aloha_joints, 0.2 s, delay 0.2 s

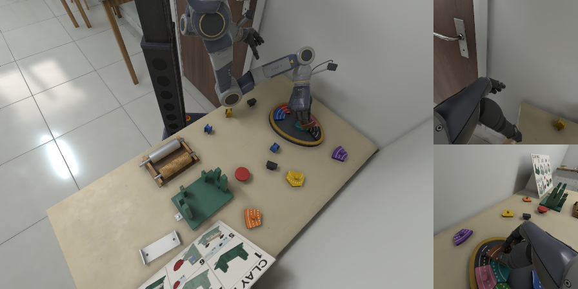R joints -7 19 -9 88 -47 -108 131, 484 -281 881, 48 -27 -84, -49 -87 0, 3, tips 16 34 125, 16 60 126, 6 44 71, -10 40 63, -21 39 57. L joints 2 -16 -71 120 -76 -104 131, 310 61 947, 70 -19 -69, -26 -96 0, 96, tips 15 12 123, 21 -106 124, 4 -106 125, -13 -107 122, -28 -104 102. Torso joints 610. Base. Camera 82 -778 1522, 5 50 -87, 100 0 5
[0.042, -0.283, -1.236, 2.090, -1.322, -1.817, 2.292, 1.00, 0.015, 0.012, 0.123, 0.021, -0.106, 0.124, 0.004, -0.106, 0.125, -0.013, -0.107, 0.122, -0.028, -0.104, 0.102, -0.127, 0.334, -0.159, 1.536, -0.828, -1.892, 2.284, 0.03, 0.016, 0.034, 0.125, 0.016, 0.060, 0.126, 0.006, 0.044, 0.071, -0.010, 0.040, 0.063, -0.021, 0.039, 0.057, 0.610, 0.000, 0.000, 0.000]

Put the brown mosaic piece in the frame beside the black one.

[0.041, -0.283, -1.236, 2.090, -1.323, -1.817, 2.292, 1.00, 0.015, 0.012, 0.123, 0.021, -0.106, 0.124, 0.004, -0.106, 0.125, -0.013, -0.107, 0.122, -0.028, -0.104, 0.102, -0.126, 0.487, -0.079, 1.301, -0.823, -1.992, 2.482, 0.00, 0.016, 0.038, 0.124, 0.017, 0.057, 0.125, 0.006, 0.044, 0.071, -0.010, 0.041, 0.062, -0.021, 0.039, 0.057, 0.610, 0.000, 0.000, 0.000]
